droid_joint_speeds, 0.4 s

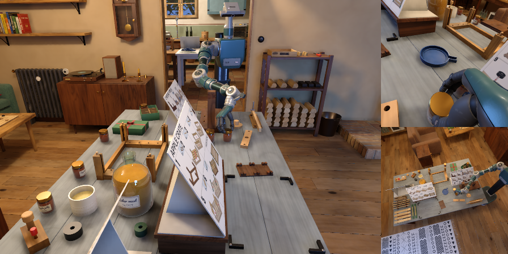R joints 61 21 -64 55 17 -73 114, 761 -204 69, 38 14 -91, 35 -94 0, 42, tips 15 18 124, 24 75 125, 6 75 125, -10 40 62, -21 39 56. Torso joints 688. Base. Camera 2013 -612 656, -91 14 -40, 16 99 -1

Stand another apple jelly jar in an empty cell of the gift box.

[0.06, 0.06, 0.05, 0.17, 0.04, -0.17, -0.06, 0.71, 0.000, 0.000, 0.000, 0.000, 0.000, 0.000, 0.000, 0.000, 0.000, 0.000, 0.001, -0.007, -0.001, 0.001, -0.005, 0.000, 0.000, 0.000, 0.000]
